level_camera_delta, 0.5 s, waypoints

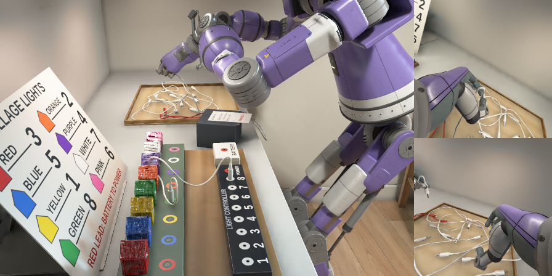R -74 351 1467, -10 92 -38, -99 -12 -3, 35, tips 15 12 111, 15 81 111, 6 43 74, -10 40 66. L -131 308 1249, -30 64 71, 76 -30 58, 1, tips 17 -35 107, 19 -56 109, 6 -45 63, -10 -43 55. Base. Camera 465, -1 40 92, 100 1 0

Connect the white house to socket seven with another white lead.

R507536584544460497500t500501500i500500500m500500499r500500499 L498486476473501517499t503479486i505521485m500500500r500501500 B500501500
